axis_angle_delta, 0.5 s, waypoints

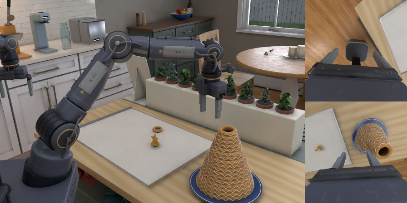R 145 -730 261, 0 0 -100, -87 -50 0, 65. L 443 49 275, 0 0 -100, 0 -100 0, 110. Base. Camera -877 -462 728, 93 -5 -37, -8 -100 -4

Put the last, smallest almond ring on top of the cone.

right position: 17.1 7.4 -5.5; rotation: 0.77 -0.63 0.10 0.1
left position: 0.0 0.0 0.0; rotation: -0.76 -0.64 -0.13 0.1
base: 0.0 0.0 0.0
